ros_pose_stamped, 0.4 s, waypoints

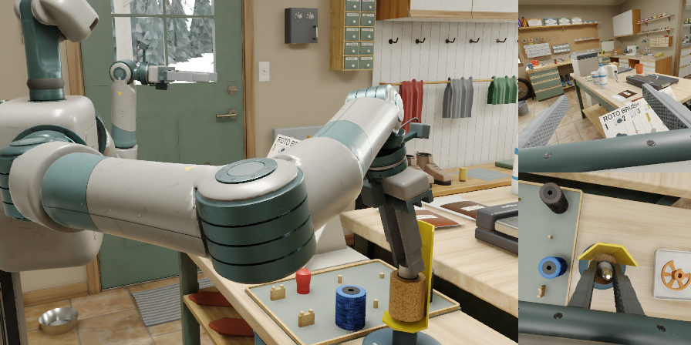R 633 -319 179, 30 7 -95, 21 -98 0, 27. L 418 523 441, 96 -28 -7, -28 -96 2, 128. Base. Camera 237 -1045 511, 20 95 -22, 98 -21 -1
right_pose: {position: {x: 0.6325, y: -0.3193, z: 0.1792}, orientation: {x: -0.982, y: -0.105, z: -0.155, w: 0.018}}
right_gripper: {position: 0.0267}
left_pose: {position: {x: 0.4182, y: 0.5226, z: 0.4406}, orientation: {x: 0.725, y: -0.097, z: 0.673, w: 0.105}}
left_gripper: {position: 0.1280}
base: {forward: 0.0000, left: 0.0000, turn_left: 0.000}

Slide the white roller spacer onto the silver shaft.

right_pose: {position: {x: 0.6324, y: -0.3184, z: 0.1774}, orientation: {x: -0.982, y: -0.105, z: -0.156, w: 0.018}}
right_gripper: {position: 0.0417}
left_pose: {position: {x: 0.4181, y: 0.5224, z: 0.4406}, orientation: {x: 0.725, y: -0.097, z: 0.674, w: 0.105}}
base: {forward: 0.0000, left: -0.0001, turn_left: 0.000}
